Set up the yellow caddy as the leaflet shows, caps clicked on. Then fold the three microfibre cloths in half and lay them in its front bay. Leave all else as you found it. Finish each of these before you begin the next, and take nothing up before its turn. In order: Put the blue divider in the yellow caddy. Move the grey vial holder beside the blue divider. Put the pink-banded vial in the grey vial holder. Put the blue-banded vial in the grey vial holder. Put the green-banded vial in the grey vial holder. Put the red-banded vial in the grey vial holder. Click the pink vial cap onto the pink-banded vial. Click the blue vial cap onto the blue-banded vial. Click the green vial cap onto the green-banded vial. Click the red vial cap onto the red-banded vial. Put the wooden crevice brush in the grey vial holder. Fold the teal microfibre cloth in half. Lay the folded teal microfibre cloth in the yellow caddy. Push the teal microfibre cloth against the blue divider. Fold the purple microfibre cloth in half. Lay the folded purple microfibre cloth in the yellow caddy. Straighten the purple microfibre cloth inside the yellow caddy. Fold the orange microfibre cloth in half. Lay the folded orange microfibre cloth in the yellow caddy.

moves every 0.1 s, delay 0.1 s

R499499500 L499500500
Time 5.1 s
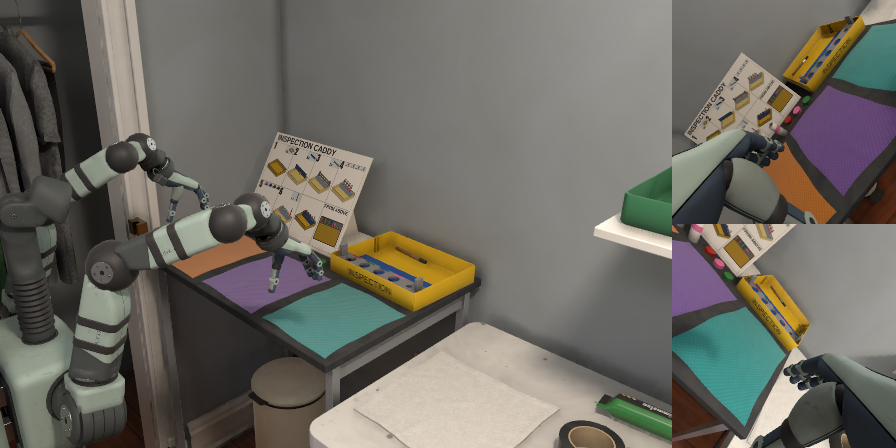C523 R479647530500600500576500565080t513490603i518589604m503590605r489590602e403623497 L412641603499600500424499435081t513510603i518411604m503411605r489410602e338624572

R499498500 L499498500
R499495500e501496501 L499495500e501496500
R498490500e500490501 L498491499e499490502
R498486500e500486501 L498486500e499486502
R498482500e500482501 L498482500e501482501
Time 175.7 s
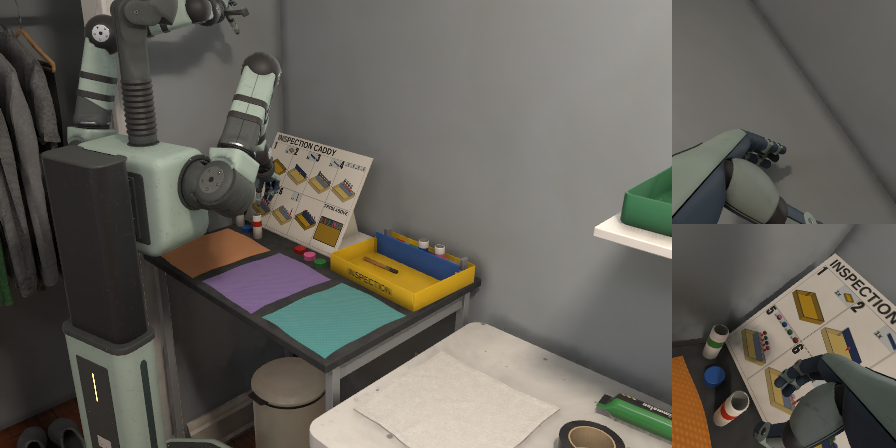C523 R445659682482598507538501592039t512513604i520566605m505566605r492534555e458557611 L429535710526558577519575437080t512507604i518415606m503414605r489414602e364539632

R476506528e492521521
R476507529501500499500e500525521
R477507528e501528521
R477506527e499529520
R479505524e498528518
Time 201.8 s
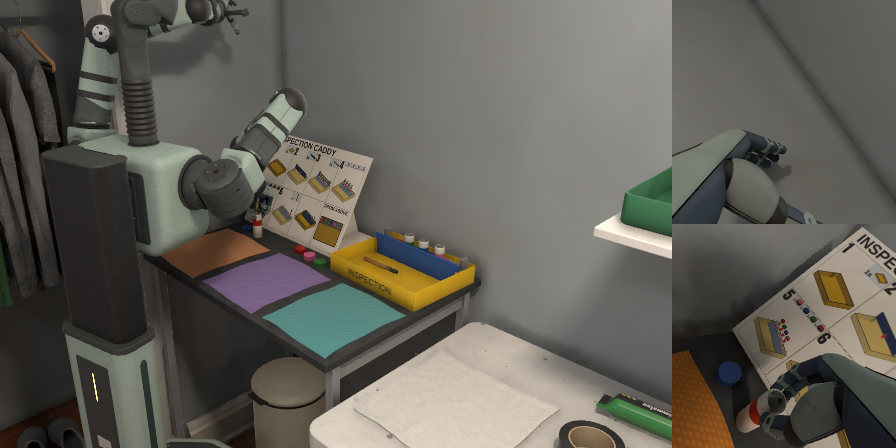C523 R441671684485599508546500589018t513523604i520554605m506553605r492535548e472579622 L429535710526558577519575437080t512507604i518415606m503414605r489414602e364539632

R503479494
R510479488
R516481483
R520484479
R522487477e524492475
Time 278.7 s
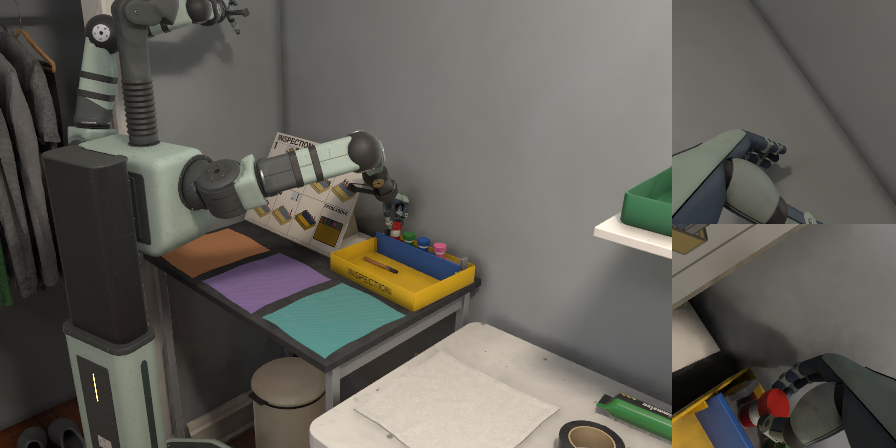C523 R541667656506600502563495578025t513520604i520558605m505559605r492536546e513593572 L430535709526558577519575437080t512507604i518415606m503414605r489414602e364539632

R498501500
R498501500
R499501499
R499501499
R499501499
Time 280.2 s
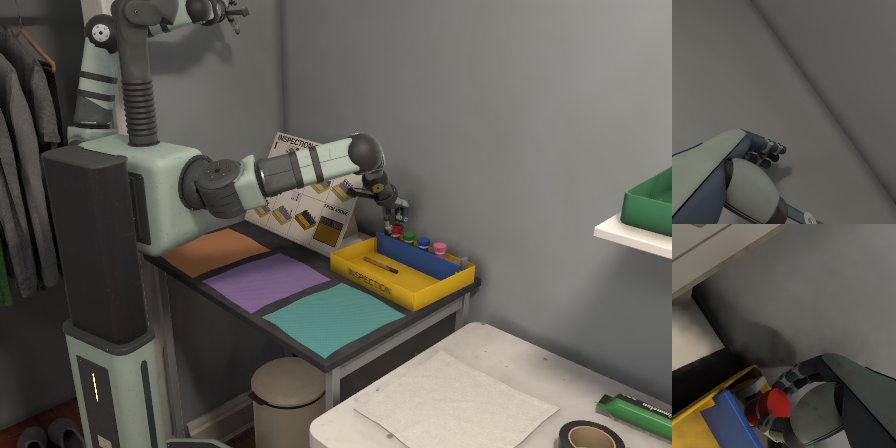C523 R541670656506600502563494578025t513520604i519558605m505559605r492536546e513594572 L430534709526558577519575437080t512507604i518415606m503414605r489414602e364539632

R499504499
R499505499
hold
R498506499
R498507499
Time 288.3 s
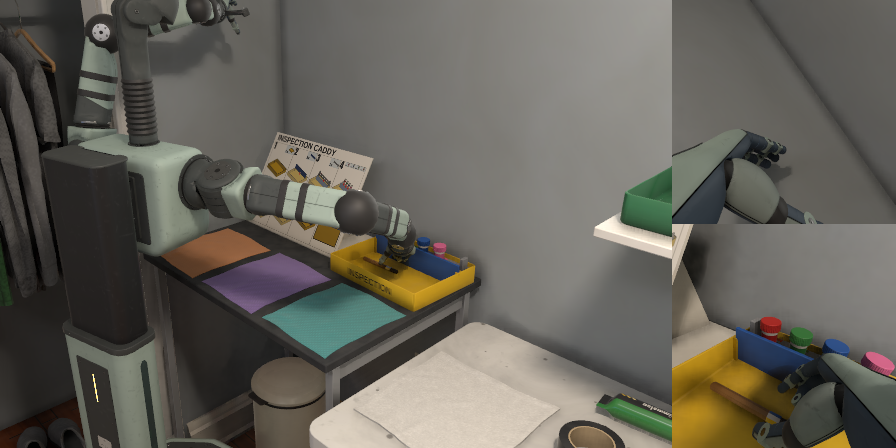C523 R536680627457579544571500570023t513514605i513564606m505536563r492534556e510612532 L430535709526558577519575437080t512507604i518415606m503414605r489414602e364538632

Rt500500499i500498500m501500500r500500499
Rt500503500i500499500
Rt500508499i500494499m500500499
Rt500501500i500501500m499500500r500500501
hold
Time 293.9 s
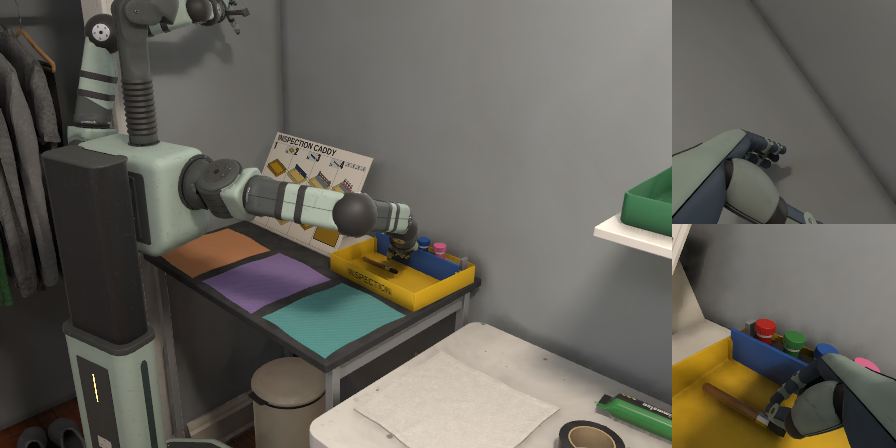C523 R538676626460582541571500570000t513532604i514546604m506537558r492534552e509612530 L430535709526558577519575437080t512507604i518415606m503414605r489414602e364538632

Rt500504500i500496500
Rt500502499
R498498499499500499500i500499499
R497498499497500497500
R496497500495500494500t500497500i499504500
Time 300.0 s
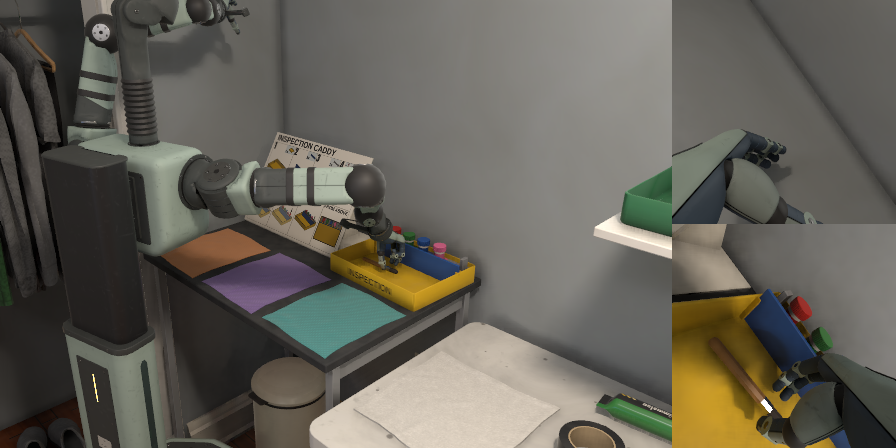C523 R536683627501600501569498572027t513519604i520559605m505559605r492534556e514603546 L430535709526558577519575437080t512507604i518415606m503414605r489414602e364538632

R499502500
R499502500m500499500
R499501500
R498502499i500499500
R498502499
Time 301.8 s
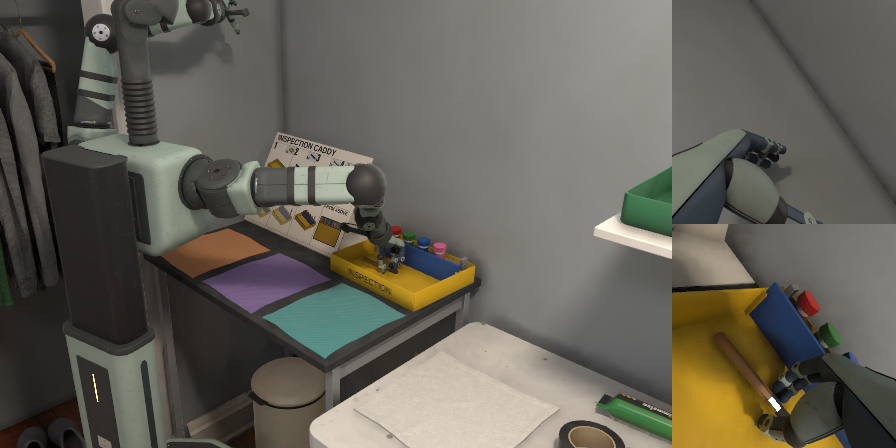C523 R536686627501600501569499572022t513521605i520557605m505555605r492534556e514603548 L430535709526558577519575437080t512507604i518415606m503414605r489414602e364538632

Rt500505500i500496500m500495500
Rt500505500i500496500m500495500
Rt500506500i500496500m500495500
Rt500506499i500496500m500495500
Rt500502499i500496500m501500500
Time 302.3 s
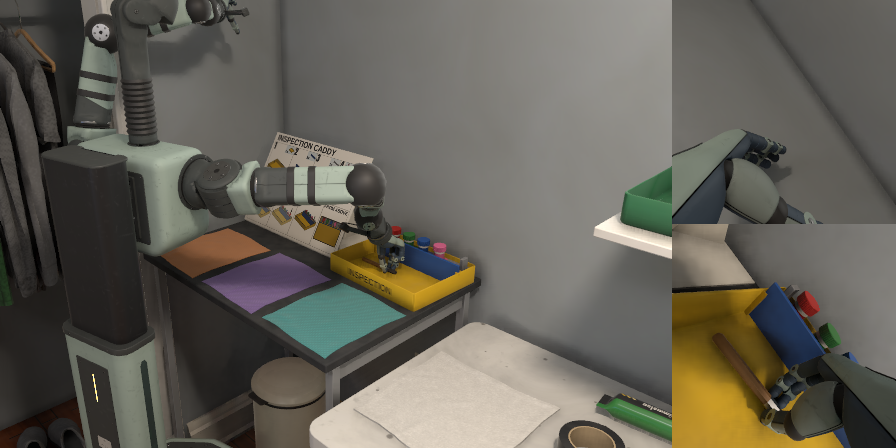C523 R536686627501600501569499572010t513526605i520551605m505549606r492534556e514603548 L430535709526558577519575437080t512507604i518415606m503414605r489414602e364538632

Ri500495500m500500499
Rt500506499i500499500m500497499r500500499
R499500499t500511498i499498499m499494498r500500498
R498501499t501513497r500500497
Ri499496498m500494497
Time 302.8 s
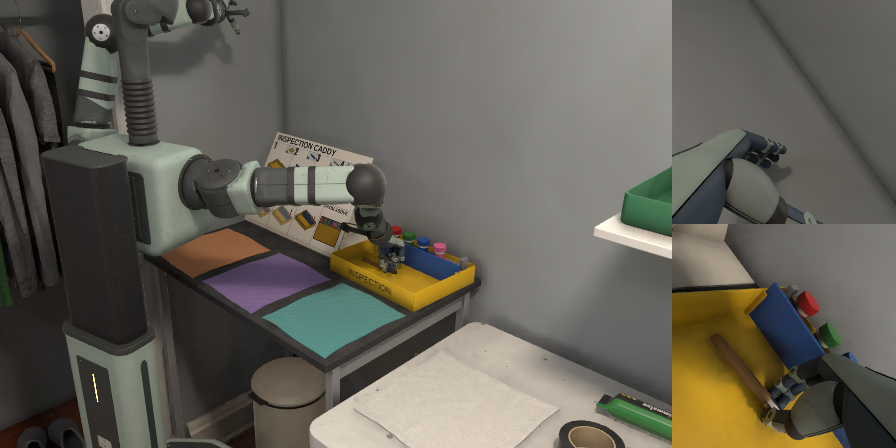C523 R536686627501600501569499572008t513528605i520549606m505548606r492534555e514603548 L430535709526558577519575437080t512507604i518415606m503414605r489414602e364538632

R499500500r500500498
Rr500500498
hold
Rm499494498r500500498
hold
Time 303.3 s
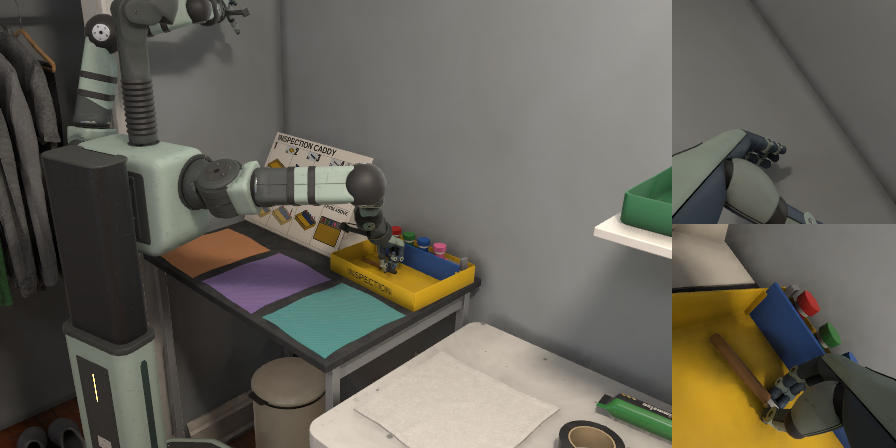C523 R536686627501600501569499572008t513528605i520549605m506548605r492534551e514603548 L430535709526558577519575437080t512507604i518415606m503414605r489414602e364538632

Rr500500498
hold
Rr500500498
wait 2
R499499500r500501499
hold
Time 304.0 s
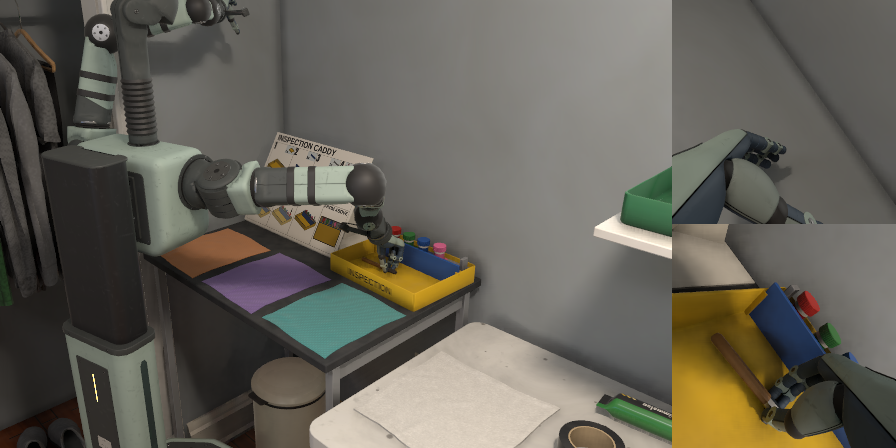C523 R536686627501600501569499572007t513528605i520549605m505548606r492534548e514603548 L430535709526558577519575437080t512507604i518415606m503414605r489414602e364538632

R499497500
R499495499
R499494499r499501499
R498493499
R498492500
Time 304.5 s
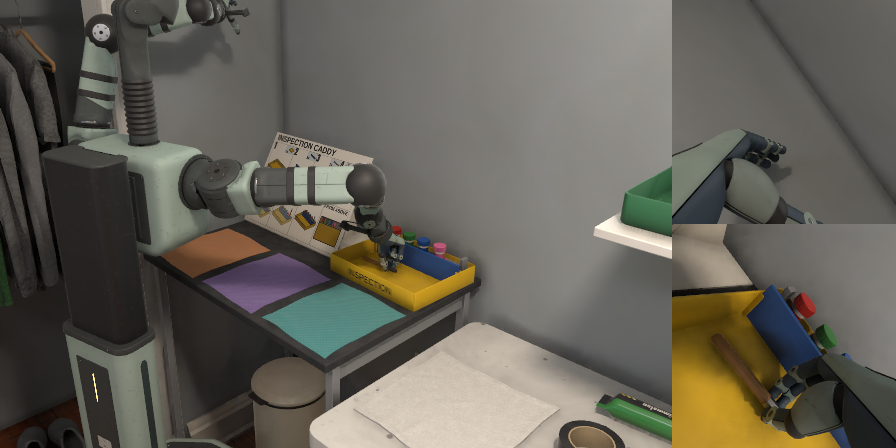C523 R536684627501600501570499572007t513528605i520549605m505548606r491535547e514603547 L430535709526558577519575437080t512507604i518415606m503414605r489414602e364538632

R499492501
R499493500
R499494500
R498494500
R498494499
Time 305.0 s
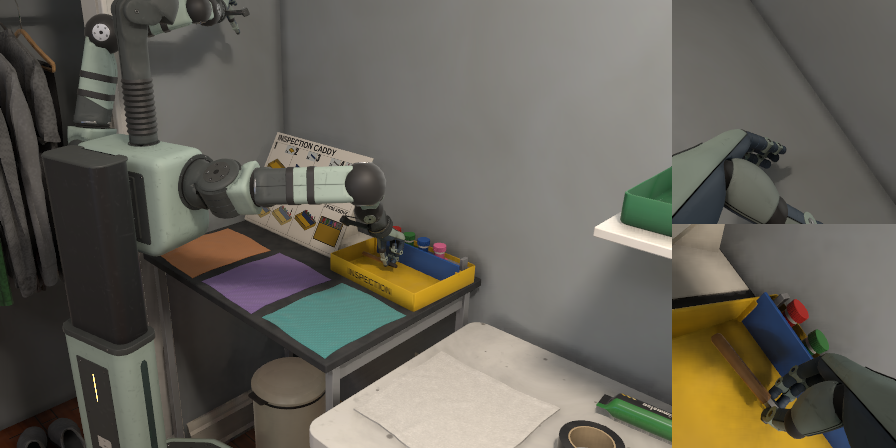C523 R536681627501600501569499572007t513528605i520549605m505548606r491536547e514602546 L430535709526558577519575437080t512507604i518415606m503414605r489414602e364538632

R499495499
hold
R499498500
hold
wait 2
R499497499499500498500
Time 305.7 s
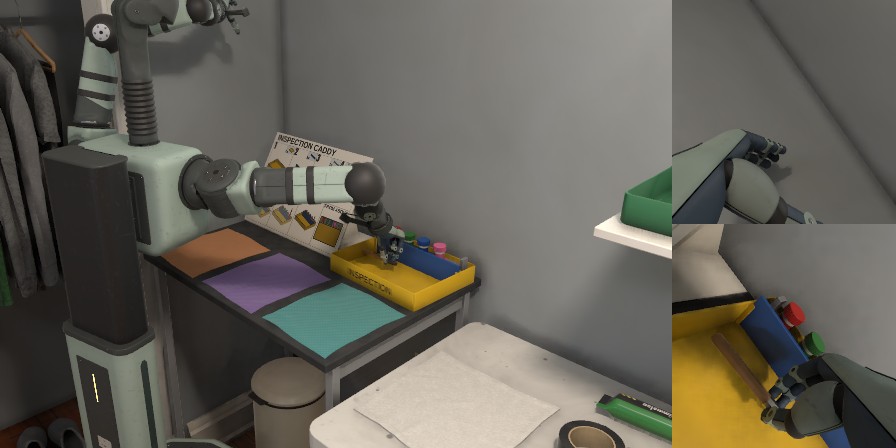C523 R536680627501600501570499572007t513528605i520549605m505548606r491536547e514602546 L430535709526558577519575437080t512507604i518415606m503414605r489414602e364538632

R500495499498500497500
R501493498496499496500
R501492498494499495500
R502490498493499494500
R502488498493499493500
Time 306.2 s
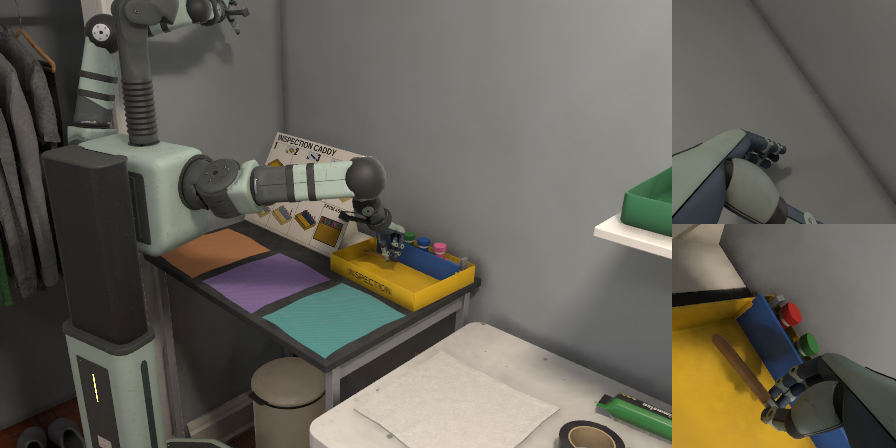C523 R537677626508599494569499573007t513528605i520549605m505548606r491536547e514600548 L430535709526558577519575437080t512507604i518415606m503414605r489414602e364538632

R502488497492498492500
R503489496492498492500
R503489496493499492500
R504489495493499492500
R504489495493498492500
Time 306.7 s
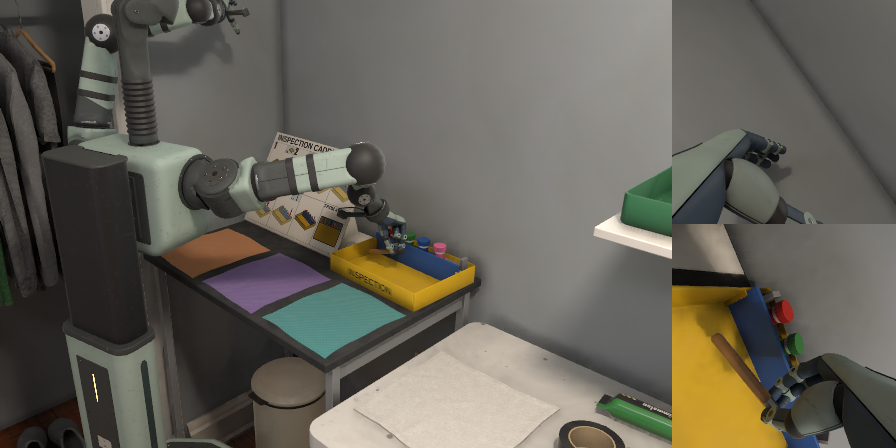C523 R540671624522596481567499574007t513528605i520549605m505548606r491536547e514594554 L430535709526558577519575437080t512507604i518415606m503414605r489414602e364538632

R504489495493498491500
R504489495493498491500
R504489495493498492500
R504490495493499492500
R504490495493499491500
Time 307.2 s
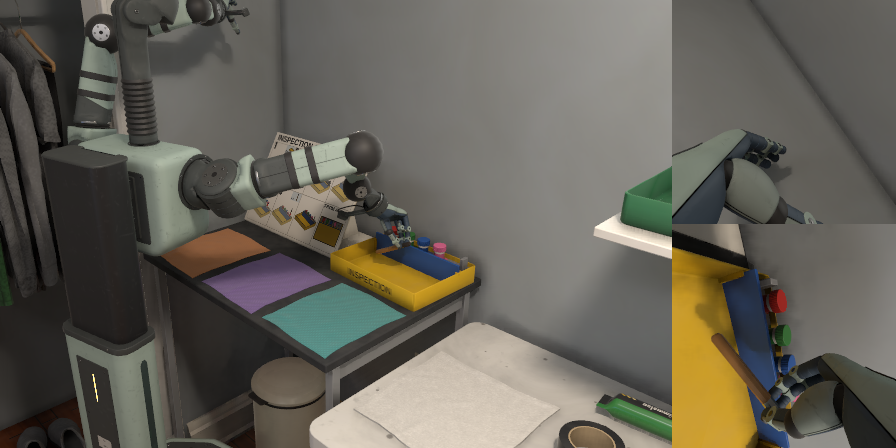C523 R543666621538588470564499577007t513528605i520549605m505548606r491536547e513590559 L430535709526558577519575437080t512507604i518415606m503414605r489414602e364538632

R504490495493498491500
R504489495493498492500
R504489495493499492500e496489513
R505490495493499491500e494485516
R504490494493498491500t500511496i500497499e492483517
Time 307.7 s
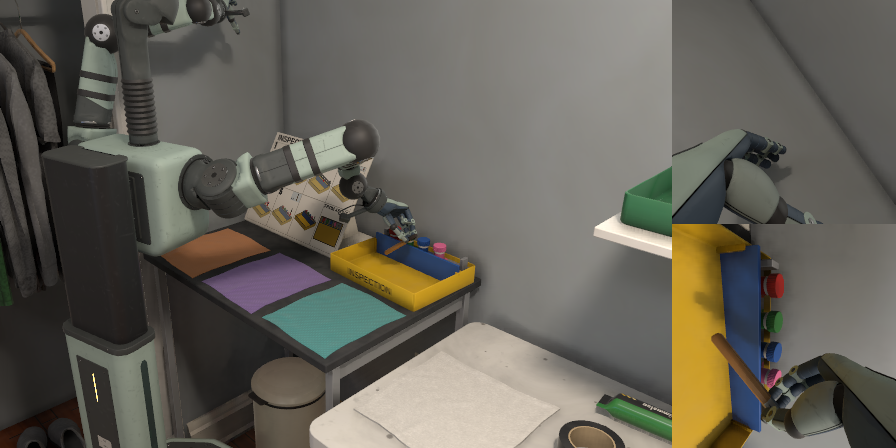C523 R547660618552576460562499579007t513528605i520549605m505548606r491536547e512585565 L430535709526558577519575437080t512507604i518415606m503414605r489414602e364538632

R504490495493498492500e491483517
R504490495493499492500e491485519
R505490495493499492500e490486520
R505491495494498491500e490487520
R506492495494498491500e490489521
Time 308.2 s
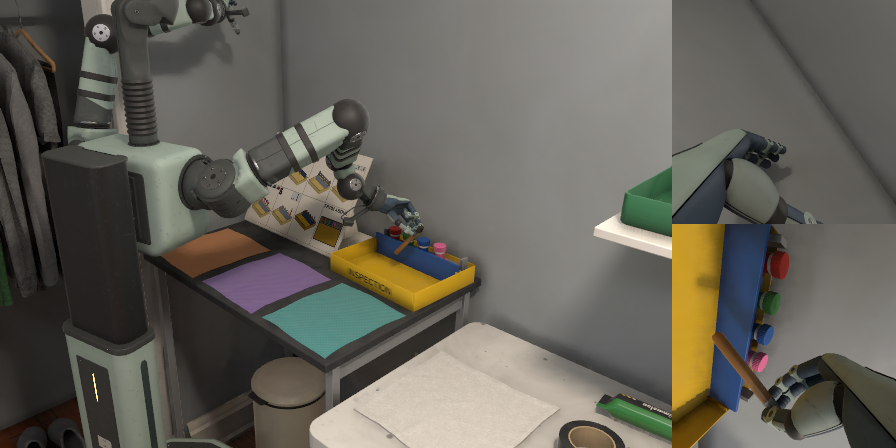C523 R551655615564561453559500581007t513529605i520549605m505548606r491536547e507576574 L430535709526558577519575437080t512507604i518415606m503414605r489414602e364539632

R506493495494498491500e489491522
R507493496494498491500e488494524
R506493496494498491500e489496523
R507493496494498491500e492499520
R507493495494498491500e492501520
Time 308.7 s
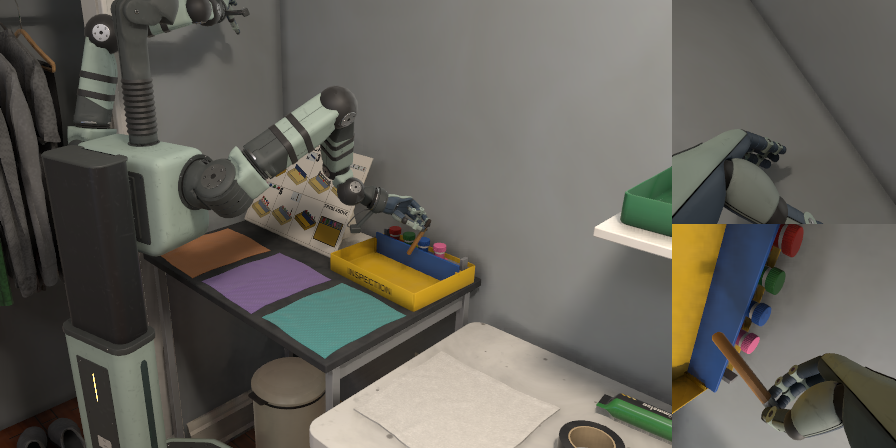C523 R555651613575544450556499583007t513529605i520549605m505548606r491536547e501572586 L430535709526558577519575437080t512507604i518415606m503414605r489414602e364539632

R507493495494498491500e490502523
R506493496494498491500t500510497m500493496e488503525
R506493496494498491500e488505525
R507493496494498491500e488507525
R507493496495498491500e489510525
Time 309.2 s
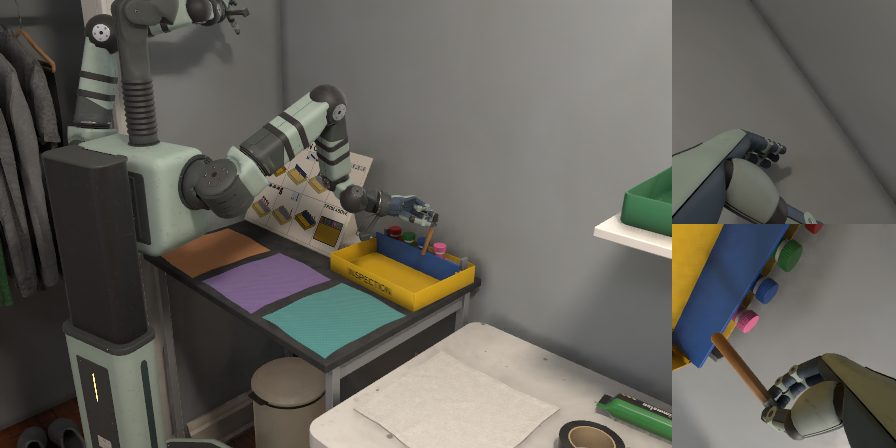C523 R560648610582525449553500585007t513529605i520549605m505548606r491536547e495573598 L430535709526558577519575437080t512507604i518415606m503414605r489414602e364539632

R508494497495498491500e489513525
R509495499494498492500e490515522
R511497503495499493500e495515516
R512499506496499495500
R514501509497499496500
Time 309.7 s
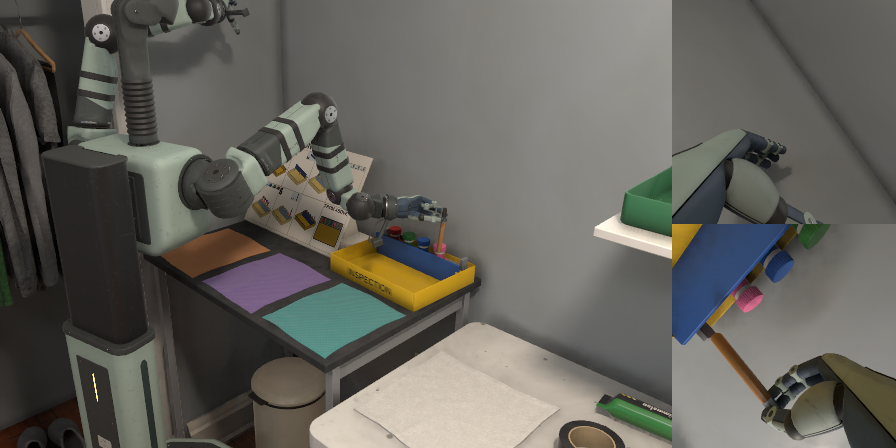C523 R566645611586508450550500587007t513529605i520549605m506548606r491536547e490579609 L430535709526558577519575437080t512507604i518415606m503414605r489414602e364539632

R514502510497499497500
R513503510497499497500
R512505509497499497500
R509510507498500498500
R506513505
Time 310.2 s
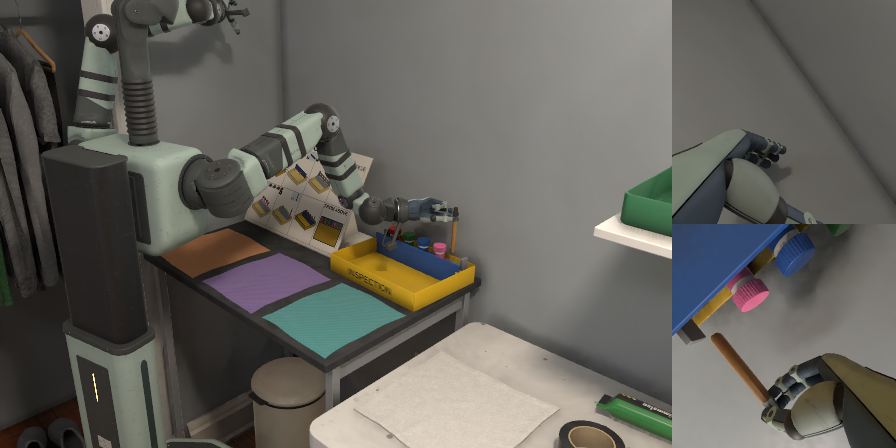C523 R574647616587500451549502587007t513529605i520549605m506548606r491536547e491586612 L430535709526558577519575437080t512507604i518415606m503414605r489414602e364538632

R503514503
R501513501
R499510500
R498506500
R498502500
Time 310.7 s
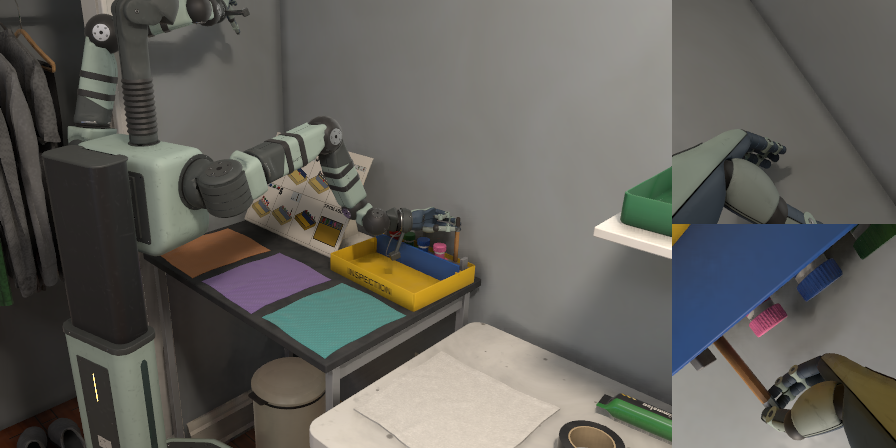C523 R576655617587500451549502587007t513529605i520549605m506548606r491536547e492594614 L430535709526558577519575437080t512507604i518415606m503414605r489414602e364538632

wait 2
R499499499
R498500499
R498502500
R498502501499500501500
R498501500
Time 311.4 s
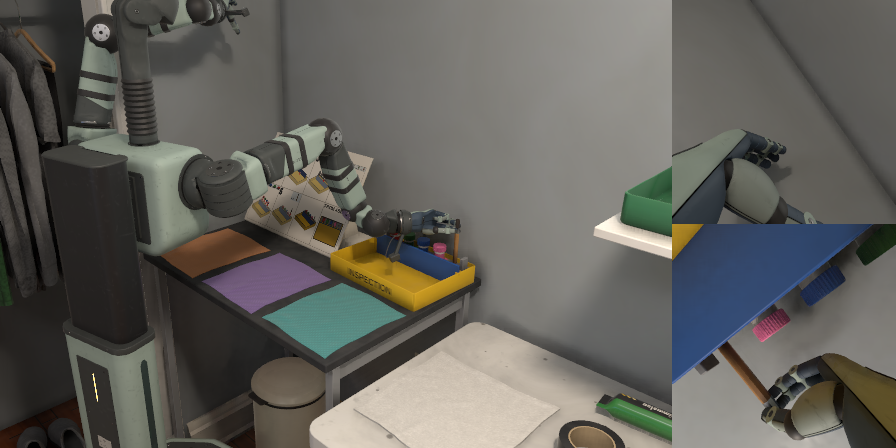C523 R576656617587500451549502587007t513529605i520549605m506548606r491536547e493595614 L430535709526558577519575437080t512507604i518415606m503414605r489414602e364538632

R497501500
R497502500
R498502500
R499502499
R499502499
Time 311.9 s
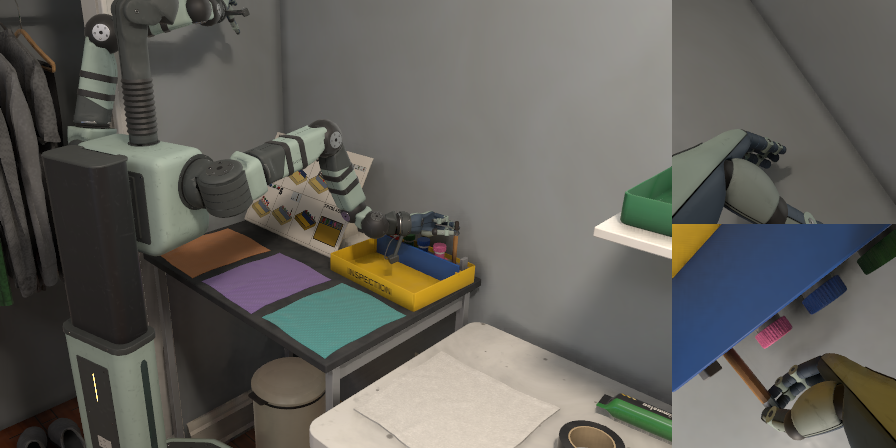C523 R576657618587500451549503587007t513529605i520549605m506548606r491536547e492596614 L430535709526558577519575437080t512507604i518415606m503414605r489414602e364538632

R499502499
R498502500
R498502500
R498502500
R499502499
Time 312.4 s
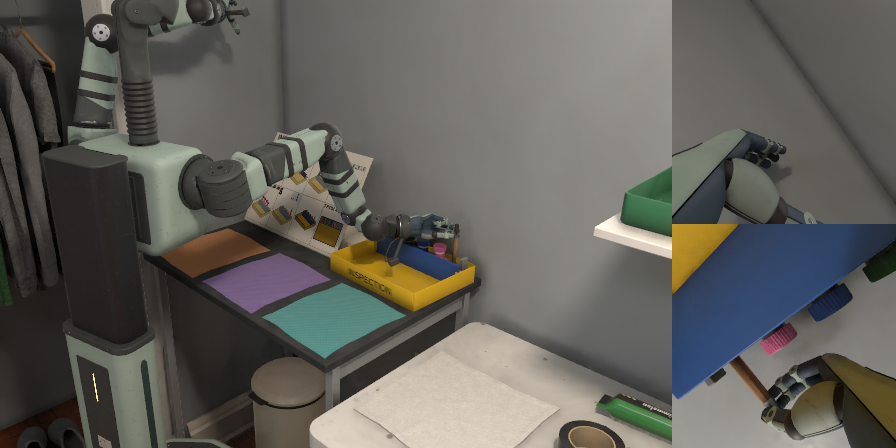C523 R576659618587500451549503587007t513529605i520549605m506548606r491536547e493598615 L430535709526558577519575437080t512507604i518415606m503414605r489414602e364538632

R499502499
R498502499
R498502500
R499502500
R499502500
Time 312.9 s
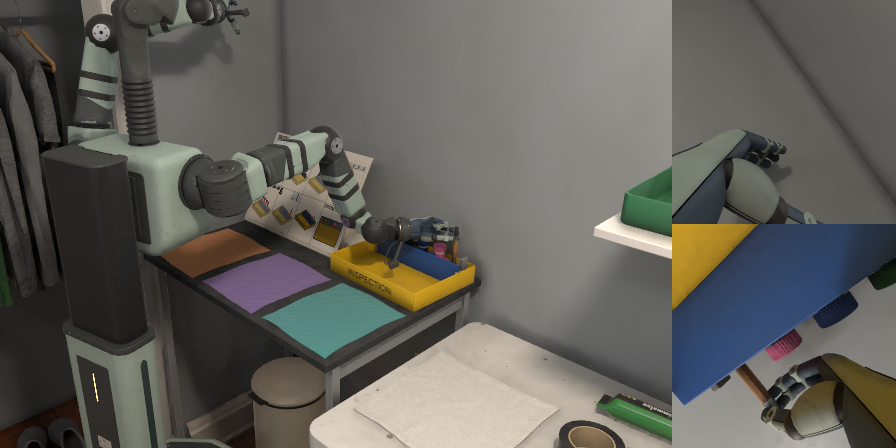C523 R576661618587500451549504587007t513529605i520549605m506548606r491536547e493600615 L430535709526558577519575437080t512507604i518415606m503414605r489414602e364538632

R498502499
R498502499
R499502499
R499502500
R498501500
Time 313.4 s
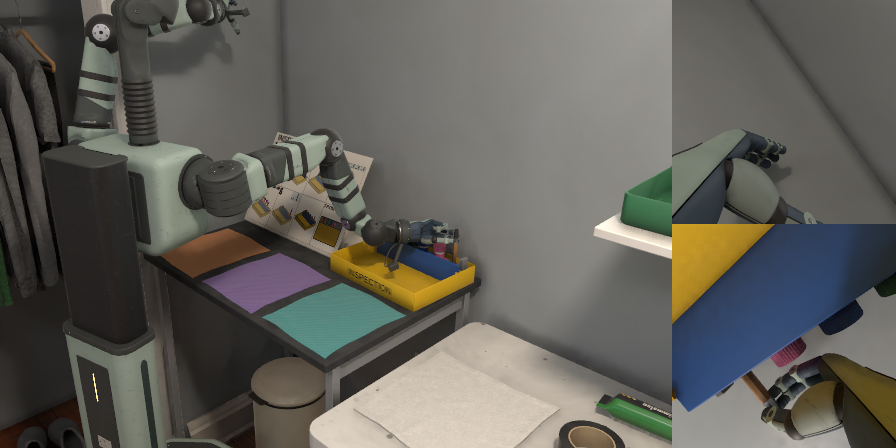C523 R576663618587500451549503587007t513529605i520549605m506548606r491536547e493602615 L430535709526558577519575437080t512507604i518415606m503414605r489414602e364538632

R498500500
Rt501510497i499496499
hold
hold
Rt500505499i500498500m500497499
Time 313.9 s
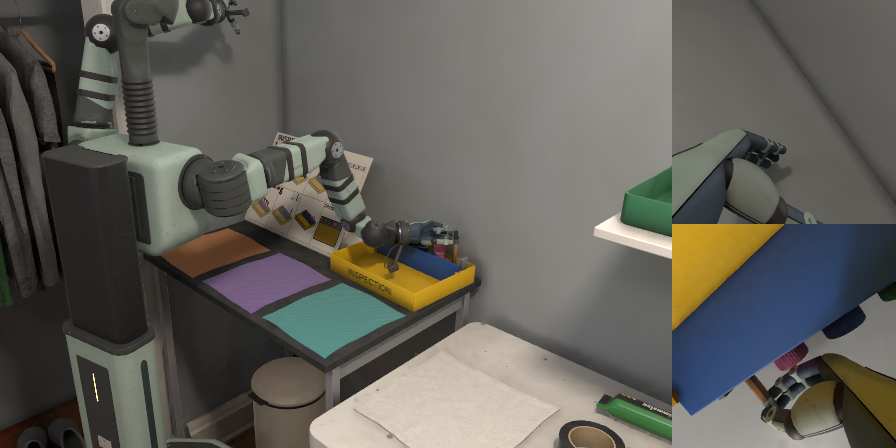C523 R576664618587500451549504587007t514528605i520549605m506548605r491536547e493602615 L430535709526558577519575437080t512507604i518415606m503414605r489414602e364538632

Rt499500500i501500500m500500501
Ri500501500m500501500
Rt500499500
Ri499501499m500501499
Rt500499500i500502500m500501500
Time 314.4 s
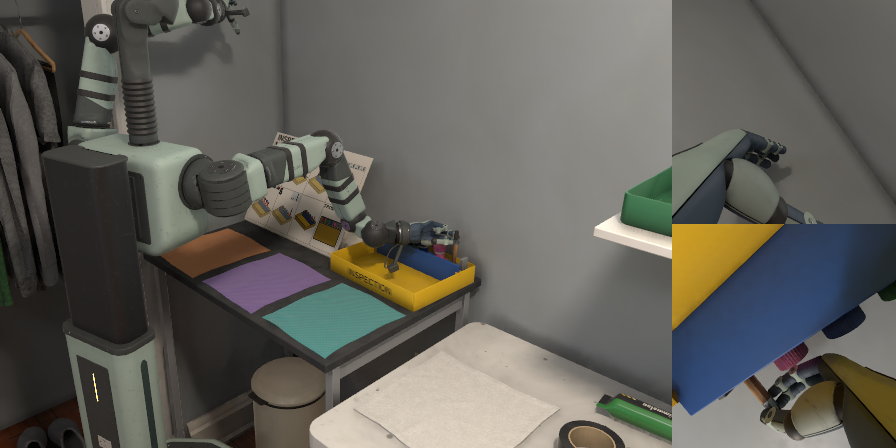C523 R576664618587500451549503587010t513527605i520550606m506549606r491536547e493602615 L430535709526558577519575437080t512507604i518415606m503414605r489414602e364538632

Rt500495500i500505500m500505500
Rt500493499i500508500m500509499r500499504
Rt499493499i500507500m500509499
Rr501499504
Rr501499505
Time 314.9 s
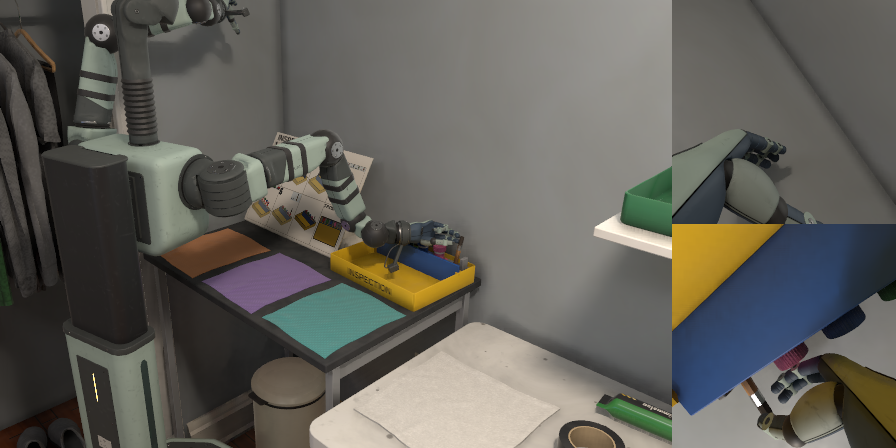C523 R576663618587500451549503587024t513521604i520557605m506557605r491535550e493602615 L430535709526558577519575437080t512507604i518415606m503414605r489414602e364538632

hold
Rr500499504
Rr500500502
hold
hold
R498496499
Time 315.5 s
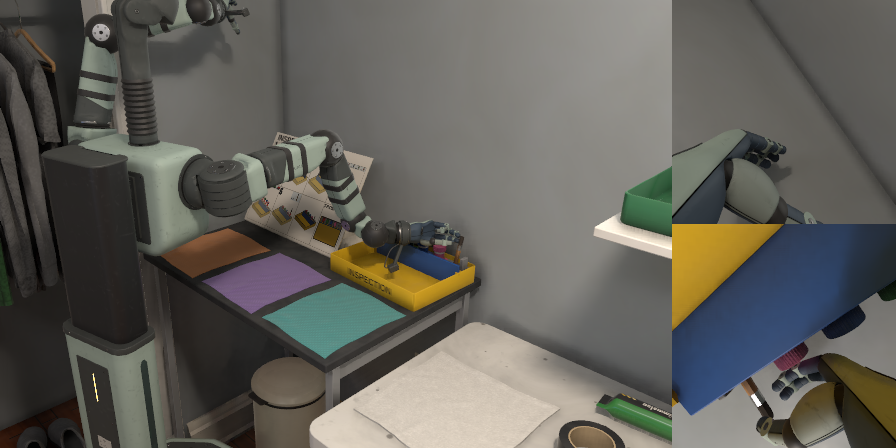C523 R576663618587500451549503587028t512519604i520559605m506560605r492534556e493602615 L430535709526558577519575437080t512507604i518415606m503414605r489414602e364538632

R498492500i500501500
R498488500
R497485500t500499500i500502500m500501500
R495481501
R493479501t500498500i500502500m500502500
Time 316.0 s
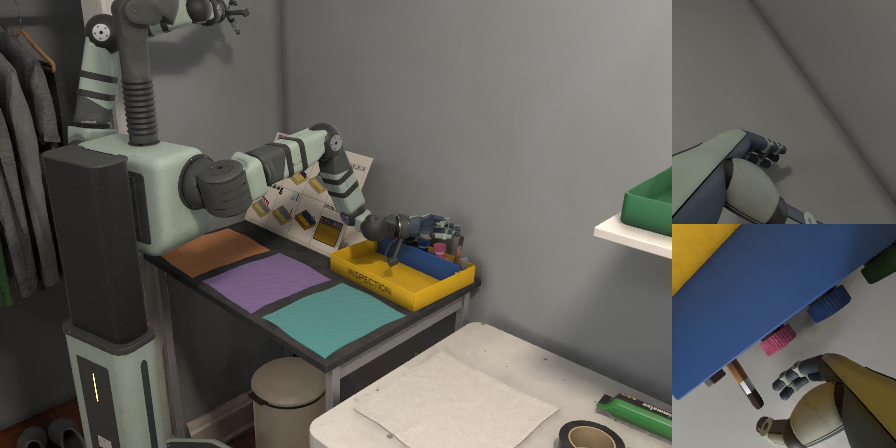C523 R575658618587500451549503587029t512518604i520561605m506560605r492534556e492598615 L430535709526558577519575437080t512507604i518415606m503414605r489414602e364538632

R491479501
R490480501t500498500m500502500
R490483501e497484497
R491485501i500501500
R494488500500500500500
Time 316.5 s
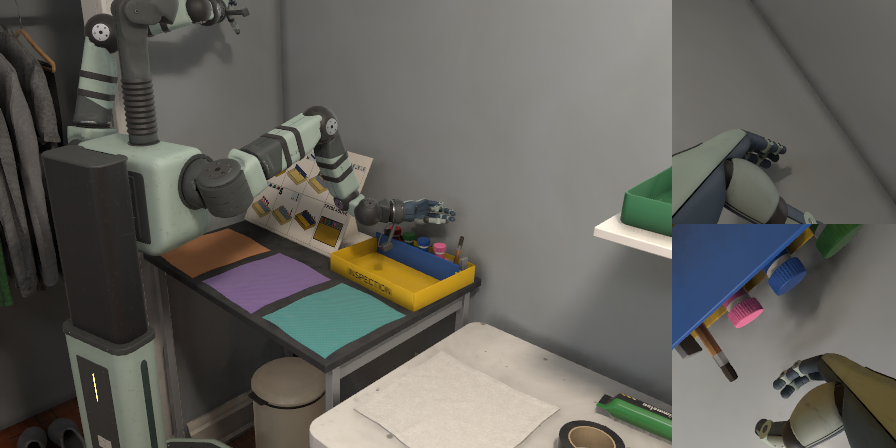C523 R571648619587500451549503587033t512516604i520562605m506563605r492534556e490588614 L430535709526558577519575437080t512507604i518415606m503414605r489414602e364538632

R495492500
R497495500
hold
hold
hold
R499498499502500502500
